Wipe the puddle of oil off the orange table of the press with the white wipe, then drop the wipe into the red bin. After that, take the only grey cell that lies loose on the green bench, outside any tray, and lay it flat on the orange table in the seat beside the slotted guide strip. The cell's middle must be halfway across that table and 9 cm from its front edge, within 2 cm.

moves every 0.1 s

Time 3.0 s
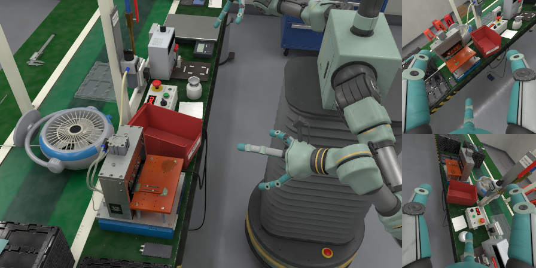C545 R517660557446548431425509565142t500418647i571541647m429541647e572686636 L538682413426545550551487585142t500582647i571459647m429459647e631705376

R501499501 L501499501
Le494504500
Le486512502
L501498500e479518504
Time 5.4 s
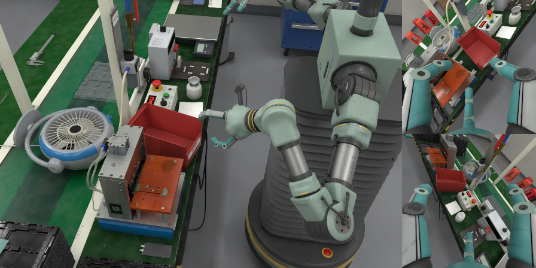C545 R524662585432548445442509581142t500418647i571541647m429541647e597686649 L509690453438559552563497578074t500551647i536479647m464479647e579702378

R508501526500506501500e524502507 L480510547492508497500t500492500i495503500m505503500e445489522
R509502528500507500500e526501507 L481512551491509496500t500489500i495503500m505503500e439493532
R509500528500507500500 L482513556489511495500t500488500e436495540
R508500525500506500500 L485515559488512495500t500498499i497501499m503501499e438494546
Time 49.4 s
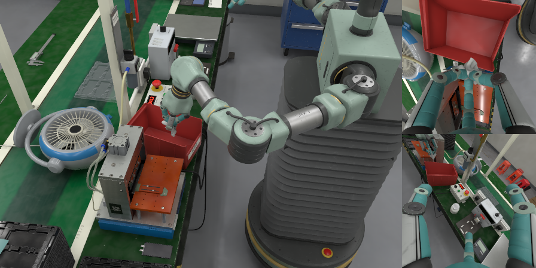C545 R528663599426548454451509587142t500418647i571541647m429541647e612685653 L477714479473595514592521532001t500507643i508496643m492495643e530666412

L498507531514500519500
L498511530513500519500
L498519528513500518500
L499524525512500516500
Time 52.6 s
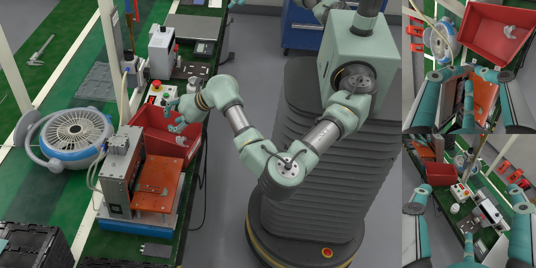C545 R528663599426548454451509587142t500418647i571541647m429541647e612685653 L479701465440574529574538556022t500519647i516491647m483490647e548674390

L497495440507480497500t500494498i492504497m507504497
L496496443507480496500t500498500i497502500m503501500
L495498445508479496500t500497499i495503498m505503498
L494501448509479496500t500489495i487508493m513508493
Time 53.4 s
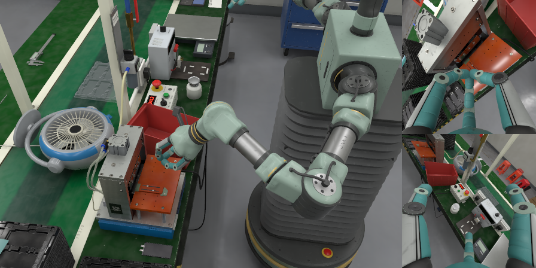C545 R528663598426548454451509587142t500418647i571541647m429541647e612685653 L474703427438577514539515591002t500510645i507496645m492496644e565673377

L491509461510481495500t500499500i498501499m502500500
L491511463510480495500t500501501i503498502m498498502
L490512466510481495500i504498502
L490514468510481495500
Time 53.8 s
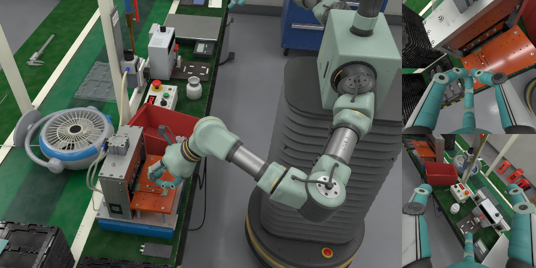C545 R528663598426548454451509587142t500418647i571541647m429541647e612685653 L470707414440580509517501599006t500511646i509495646m491495646e567674376

L489515470511481495500
L489517472511481495500
L489518474511481495500
L488519476511481496500
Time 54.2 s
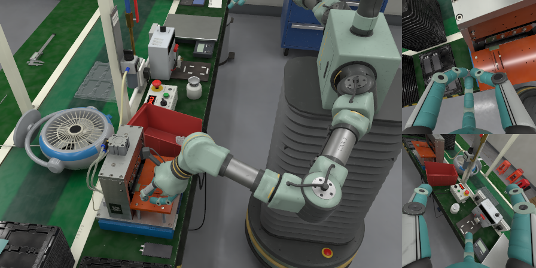C545 R528663598426548454451509587142t500418647i571541647m429541647e612685653 L466714404444583507493487599007t500512647i510494647m490494647e566676377

L488521478511481495500
L488522481512482495500
L488522483511482495500
L489523485511482496500
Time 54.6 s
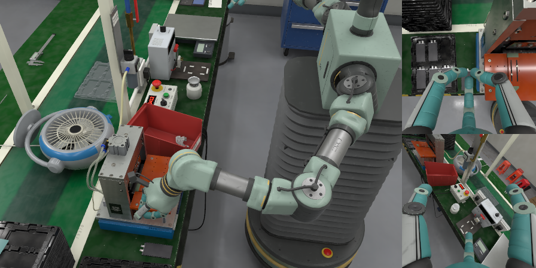C545 R528663598426548454452509587142t500418647i571541647m429541647e612685653 L461723397448585507470474592007t500512647i510494647m490494647e562679380

L488524487511481496500
L489525489512481496500
L489525491512481496500
L489525493512482496500
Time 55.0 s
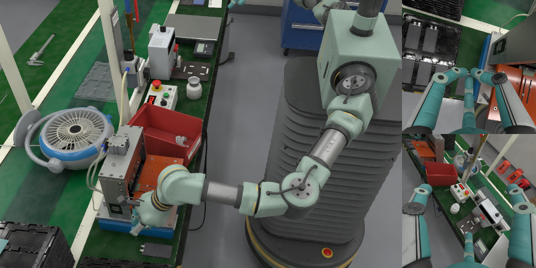C545 R528663598426548454452509587142t500418647i571541647m429541647e612685653 L457732393451587508448464577007t500512647i510494647m490494647e557684384

L489525494511482496500
L490525496511481496500
L491524497511481497500
L492524499512481497500
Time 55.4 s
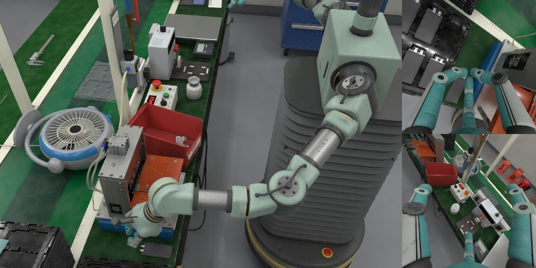C545 R528663598426548454452509587142t500418647i571541647m429541647e612685653 L453742391454588509430457557007t500512647i510494647m490494647e552688389

L493524500512482497500
L494524501511482497500
L495522502511482497500
L496518503509485497500
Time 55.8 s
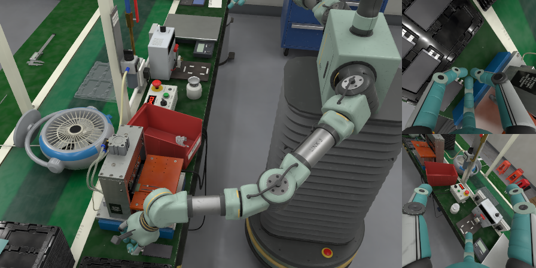C545 R528663598426548454452509587142t500418647i571541647m429541647e612685653 L450751392455588512418454533007t500512647i510494647m490494647e547692395

L498513502507489498500
L499507502504494499500
hold
hold
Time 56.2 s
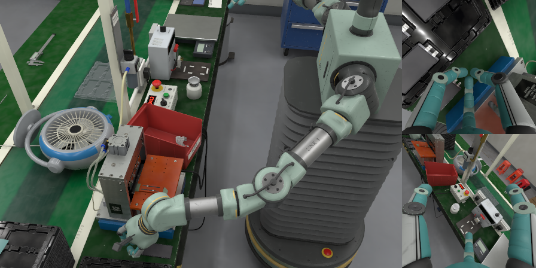C545 R528663598426548454452509587142t500418647i571541647m429541647e612685653 L450754392456589513415454524007t500512647i510494647m490494647e545694398

hold
hold
hold
L502497500
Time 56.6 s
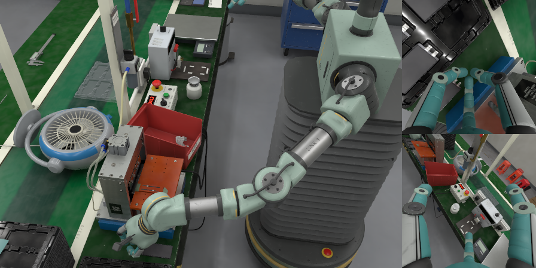C545 R528663598426548454452509587142t500418647i571541647m429541647e612685653 L450754392456589513415454525007t500512647i510494647m490494647e545694398

hold
hold
hold
L502507501
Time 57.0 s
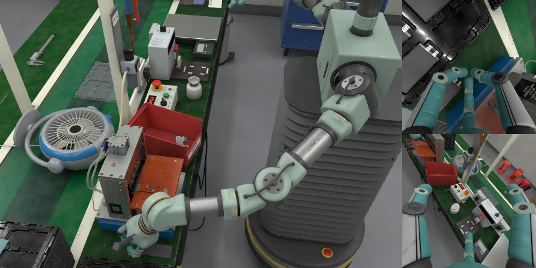C545 R528663598426548454452509587142t500418647i571541647m429541647e612685653 L450753392455589513415454525007t500512647i510494647m490494647e545694397

L503514501500499501500
L506518501
L509513500
L516507498
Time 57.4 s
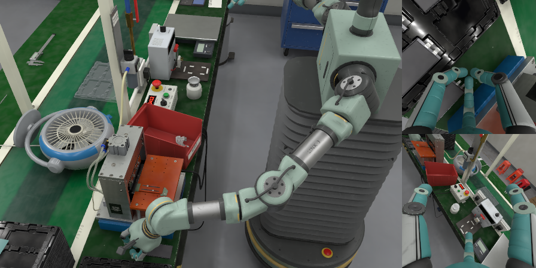C545 R528663598426548454451509587142t500418647i571541647m429541647e612685653 L452759392455588513415453524007t500512647i510494647m490494647e547697397

L522502497
L527499496
L529498497
L528499497
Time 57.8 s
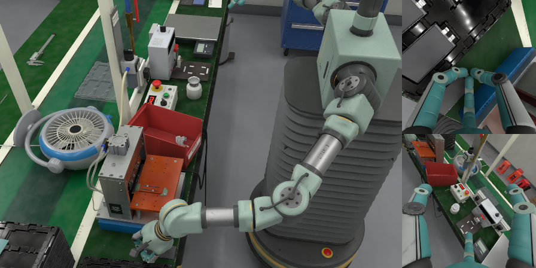C545 R528663598426548454451509587142t500418647i571541647m429541647e612685653 L461760391454588512415453524007t500512647i510494647m490495647e556698389

L524498498t500503500i503498500m497497500
L514491498m496497500
L505484499500500501500t500504500m495496500
L505482499501498503500t500510500i509495500m490493500
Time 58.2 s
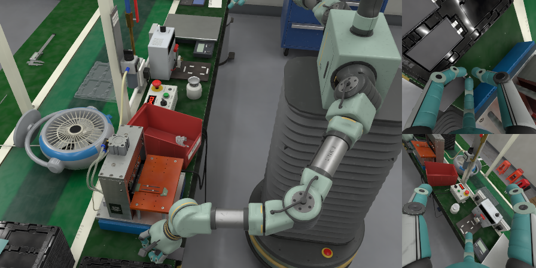C545 R528663598426548454452509587142t500418647i571541647m429541647e612685653 L465757390454588512415452524015t500515647i513493647m486492646e562696384

L512485499501497507500t500518500i515491500m485491500
L525489498502494511500t500521500i519489500m482490500
L534492499503493514500
L536494500504492515500
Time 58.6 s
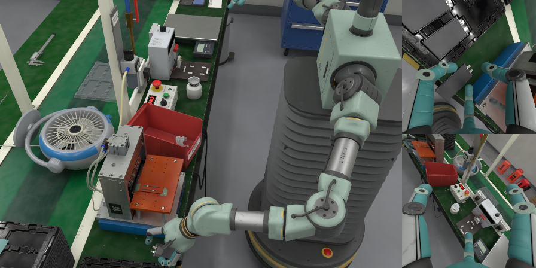C545 R528663598426548454451509587142t500418647i571541647m429541647e612685653 L473753389442581510421441516055t500536647i531482647m469482646e574692376

L532496502504493514500
L522500504503496510500t500501500
L513504505502498505500
L505505504501499502500
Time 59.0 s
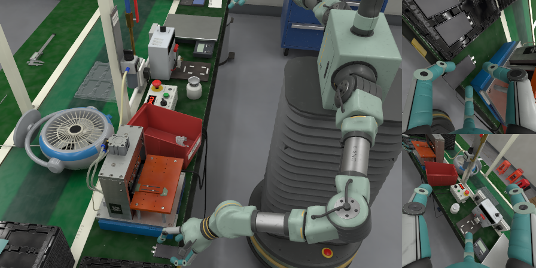C545 R528663598426548454452509587142t500418647i571541647m429541647e612685653 L480754391433573510428432510059t500538647i533481647m467481646e585686371

hold
hold
hold
L502503500500501500500
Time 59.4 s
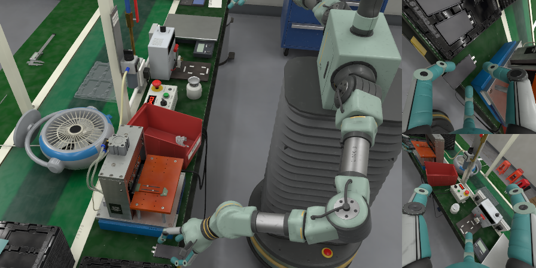C545 R528663598426548454451509587142t500418647i571541647m429541647e611685653 L480754391432573509428432510060t500538647i533481647m467481646e585686371

L501507499500502500500
L501511499500503500500
L500510499t500496500i496502500m503502500
L502507499t500495500i495503500m504502500
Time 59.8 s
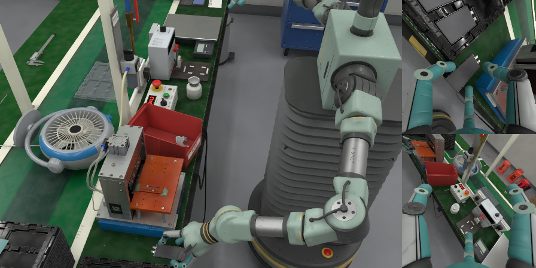C545 R528663598426548454451509587142t500418647i571541647m429541647e611685653 L480758390432573511428432512057t500536647i532482647m468482646e584688371

Lt500495500
L503501500t500495500i495502500m504502500
L503501500t500495500i495502500m504501500
Lt500495500i495502500m504501500
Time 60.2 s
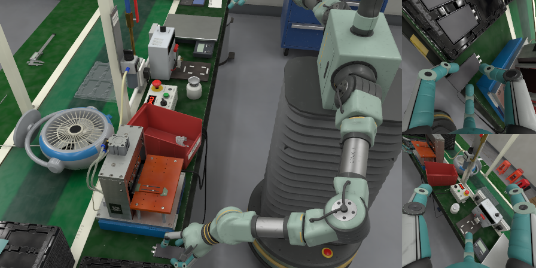C545 R528663598426548454452509587142t500418647i571541647m429541647e611685653 L481759390433573511428432512046t500531647i527486647m471485646e585688371

Lt500495500i495501500m504501500
Lt500495500i499499500m504501501
Lt500495500m500498501
Lt500495500m500498500
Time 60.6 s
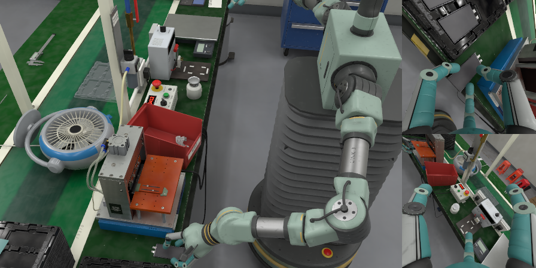C545 R528663598426548454452509587142t500418647i571541647m429541647e611685653 L481759390433573511428432512039t500524647i526487647m474487647e585688371

L500499500t500495500
Lt500495500
Lt500495500
Lt500495500
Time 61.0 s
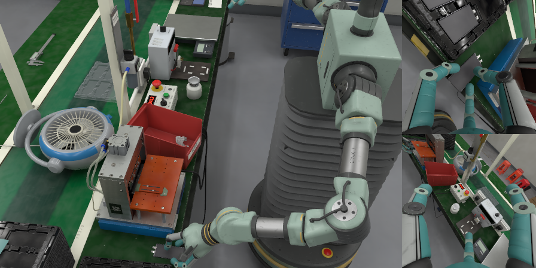C545 R528663598426548454452509587142t500418647i571541647m429541647e611685653 L481759390433573511428432512035t500518647i526487647m473486646e585688371

Lt500495500
Lt500495500
L501499501500501500500t500495500
Lt500495500
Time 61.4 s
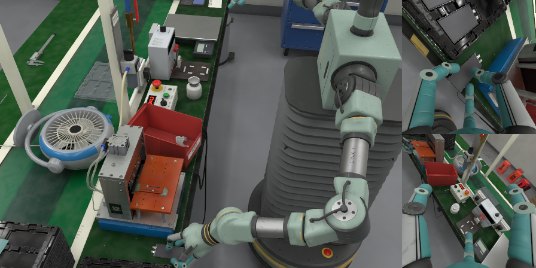C545 R528663598426548454452509587142t500418647i571541647m429541647e611685653 L481759390433573512428432512032t500512647i526486647m473486646e585688371

L501499500t500495500
Lt500495500
Lt500495500
Lt500497498i494502499m505501499
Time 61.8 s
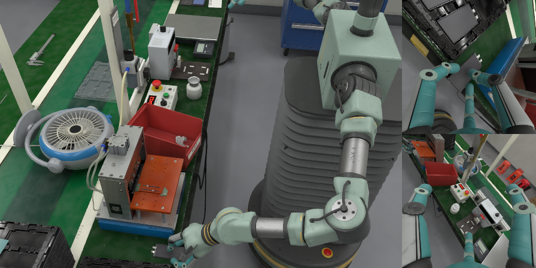C545 R528663598426548454452509587142t500418647i571541647m429541647e611685653 L481759390433573512428432513028t500506647i526486647m473486646e585688371

Lt500493496i488506496m512505497
Lt500490493i482509493m518509494
Lt500490494i483508493m517508493
Li483506493
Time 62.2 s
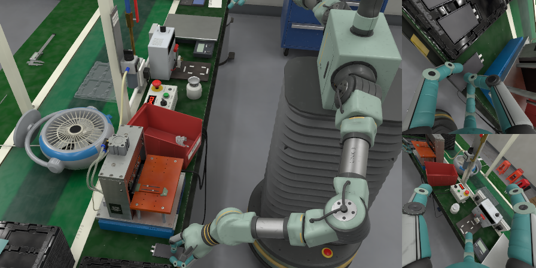C545 R528663598426548454452509587142t500418647i571541647m429541647e611685653 L481759390433573512428432513021t500496640i523493646m475491646e585688371

Lt500498499
hold
hold
Lt500501500
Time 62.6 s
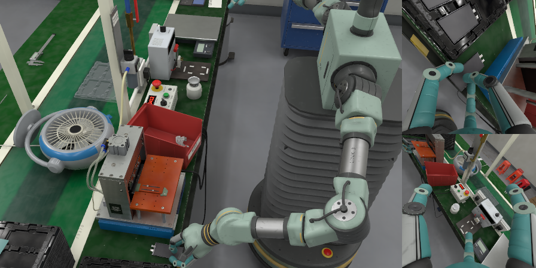C545 R528663598426548454452509587142t500418647i571541647m429541647e611685653 L481759390433573512428432513021t500495640i523493646m475492646e585688371

hold
L501495500
L501489500
L501481501
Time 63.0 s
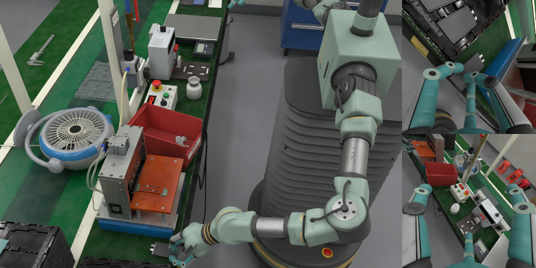C545 R528663598426548454452509587142t500418647i571541647m429541647e611685653 L481757390433573512428432513021t500495640i523493646m475492646e585688371

L501473501
L500463501
L500451500
L499442501
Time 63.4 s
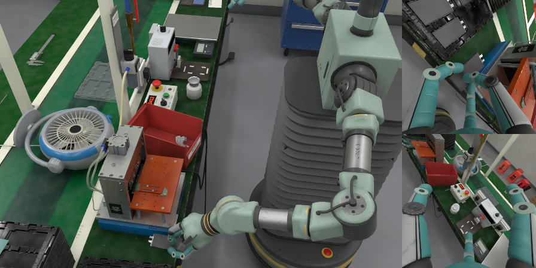C545 R528663598426548454452509587142t500418647i571541647m429541647e611685653 L480743390433573512428432513021t500495640i523493646m475492646e586681370

L499437501
L499441506
L498450514
L497464527
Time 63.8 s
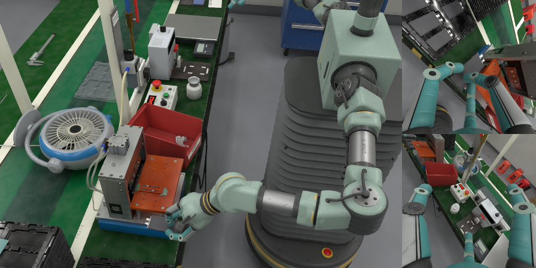C545 R528663598426548454452509587142t500418647i571541647m429541647e611685653 L480724393433573512428432513021t500495640i523493646m475492646e588673368

L495478541500499500500
L494488552
L493495559
L493497561
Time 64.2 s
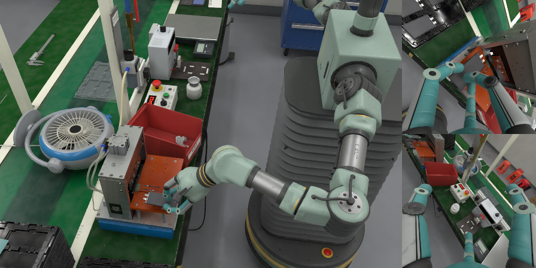C545 R528663598426548454452509587142t500418647i571541647m429541647e611685653 L478720408433573511428432512021t500496640i523494645m475492646e581681371

L493499561
L493501556
L493505547
L493508536500499500500
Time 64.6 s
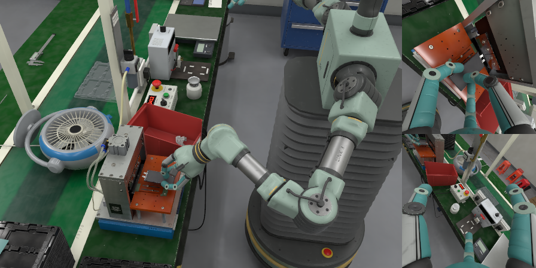C545 R528663599426548454452509587142t500418647i571541647m429541647e611685653 L475721431433573511428432512021t500495640i523494645m475492646e568691379

L494509525
L495506515
L498503507
hold
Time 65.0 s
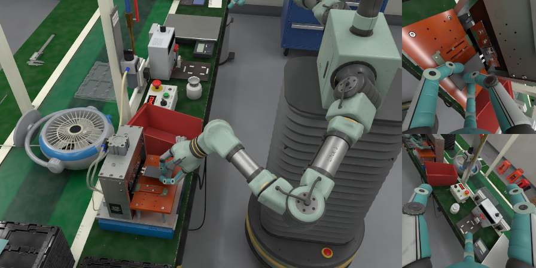C545 R528663599426548454452509587142t500418647i571541647m429541647e612685653 L473724436433573510428432511021t500495640i523494645m475492646e563695383

hold
hold
hold
L501499499
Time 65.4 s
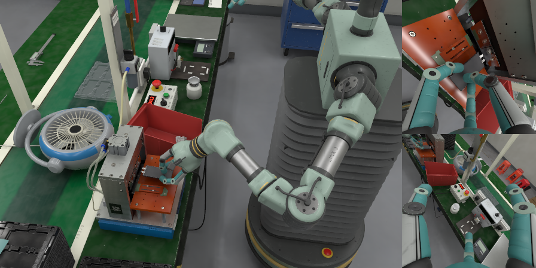C545 R528663598426548454452509587142t500418647i571541647m429541647e612685653 L473724436433573510428432511021t500495640i523494645m475492646e563695383

L501500499
hold
hold
hold
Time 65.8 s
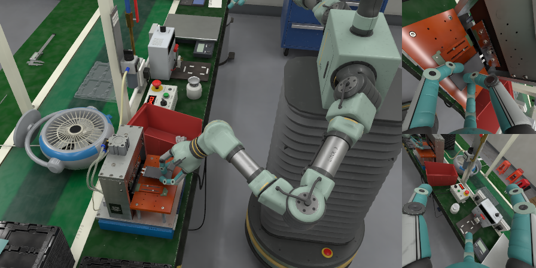C545 R528663598426548454452509587142t500418647i571541647m429541647e612685653 L473724436433573510428432511021t500495640i523494645m475492646e563696383

hold
hold
hold
hold
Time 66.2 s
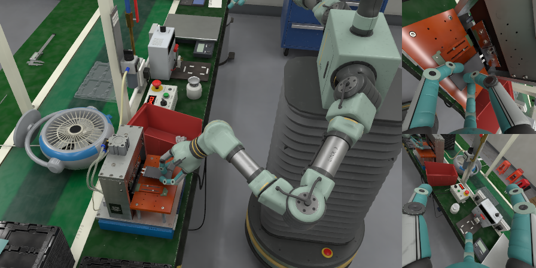C545 R528663598426548454452509587142t500418647i571541647m429541647e612685653 L473724436433573510428432511021t500496640i523494645m475492646e563696383

hold
hold
hold
hold
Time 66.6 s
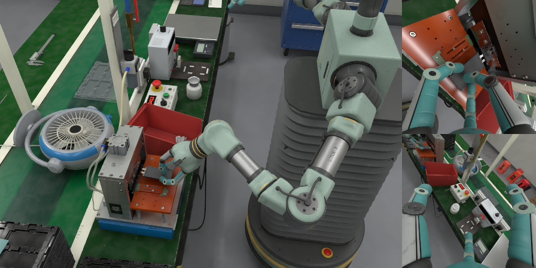C545 R528663598426548454451509587142t500418647i571541647m429541647e612685653 L473724436433573510428432511021t500496640i523494645m475492646e563696383

hold
hold
hold
hold
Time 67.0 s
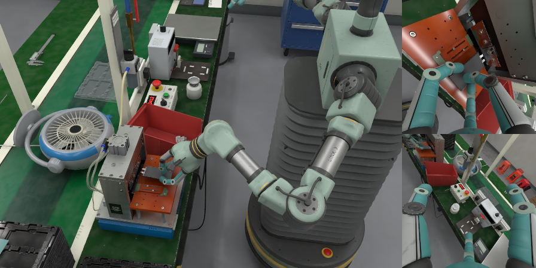C545 R528663598426548454451509587142t500418647i571541647m429541647e612685653 L473724436433573510428432511021t500495640i523494645m475492646e563696383

hold
hold
hold
hold
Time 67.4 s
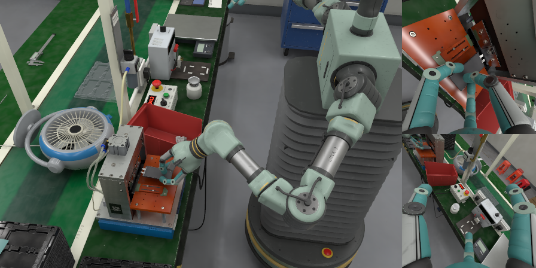C545 R528663598426548454452509587142t500418647i571541647m429541647e612685653 L473724436433573510428432511021t500495640i523494645m475492646e563696383

hold
hold
hold
hold
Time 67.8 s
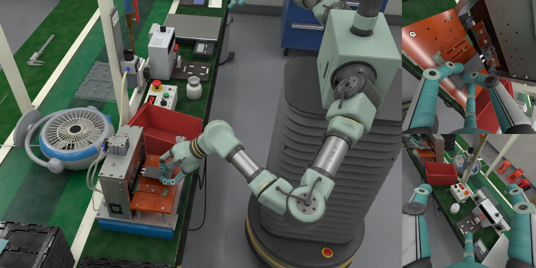C545 R528663598426548454452509587142t500418647i571541647m429541647e612685653 L473724436433573510428432511021t500495640i523494645m475492646e563696383

hold
hold
hold
hold
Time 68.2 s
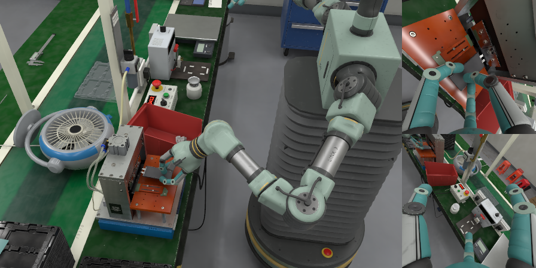C545 R528663598426548454452509587142t500418647i571541647m429541647e612685653 L473724436433573510428432511020t500496640i523494645m475492646e563696383

L500502498498499501500
L499506497496498501500
L497509497495497501500
L496508497496497501500
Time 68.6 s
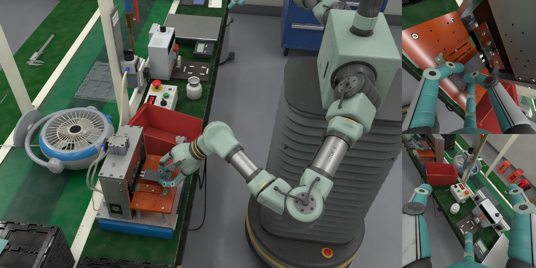C545 R528663598426548454452509587142t500418647i571541647m429541647e612685653 L472727435432573505428432513021t500496640i523494645m475492646e563696384

L493505498
L491502498
L490500498499499500500
L491500498
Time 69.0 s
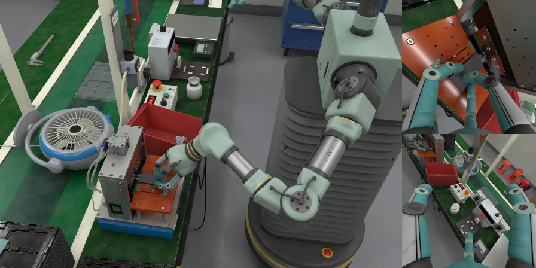C545 R528663599426548454452509587142t500418647i571541647m429541647e612685653 L468728434432573503428432513021t500495640i523494646m475493645e561698386

L494499499
Lm515505494
Lt500509503i489499496m511500497
L500498499t500525507i499493500m502494500
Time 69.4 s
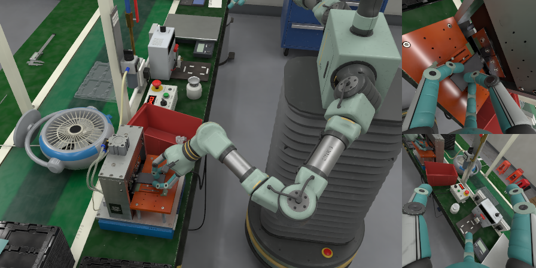C545 R528663599426548454452509587142t500418647i571541647m429541647e612685653 L467728434432573503428432513018t500500641i523494645m475493645e559698386

L501496499t500535507i506489501m495490501
L502496499t500528503i509491501m494490501
L503495499t500518501i509491501m493491502
L503494499t500509500i508491501m496495501
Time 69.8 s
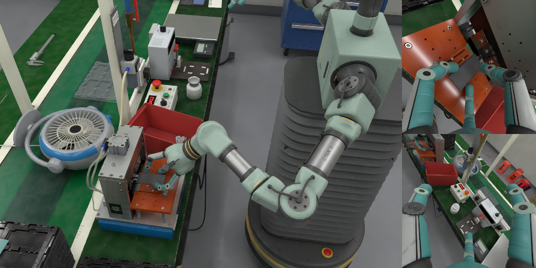C545 R528663599426548454452509587142t500418647i571541647m429541647e612685653 L467726434431573503428432513050t500532647i530485646m470484646e559697386

L505489499t500504499i505492501m497496501
L507483497501501500500
L510476491501503499500i500499500m501500500
L511473483501506497500i498503500m501501500
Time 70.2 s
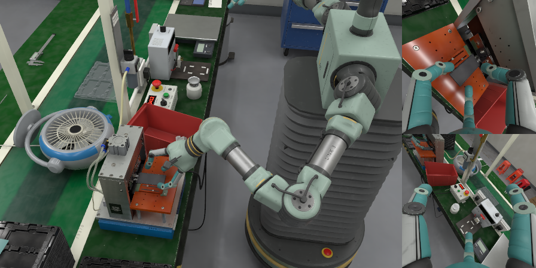C545 R528663599426548454451509587142t500418647i571541647m429541647e612685653 L470721432432573505428432514058t500534646i533479647m469481647e561694384

L512471472501510495500i497504500
L512470463502513493500
L511471460502513493500
L510474464502512493500
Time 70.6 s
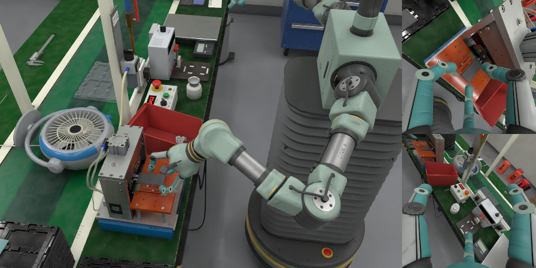C545 R528663598426548454451509587142t500418647i571541647m429541647e612685653 L474711420440578515425438523054t500534646i530482647m469482647e567685378

L508481473502510495500
L506487481501507496500
L504493490
hold
